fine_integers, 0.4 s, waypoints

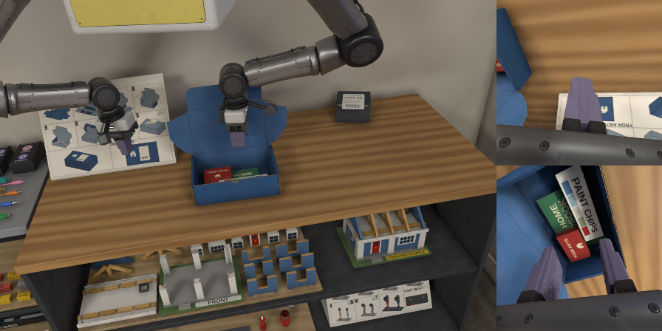R 154 -104 183, 0 0 -100, -100 -8 0, 45. L 81 208 186, 3 -10 -99, 1 99 -10, 0. Base. Camera -866 -370 824, 79 19 -58, 18 -98 -9
15369,-10440,18293,23035,-21358,4,4528,8124,20823,18614,151,31043,-1593,0,0,0,0

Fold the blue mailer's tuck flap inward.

17358,-10801,24023,16667,-26623,-15,4464,12582,19815,18472,578,29935,-4886,4514,2,0,3
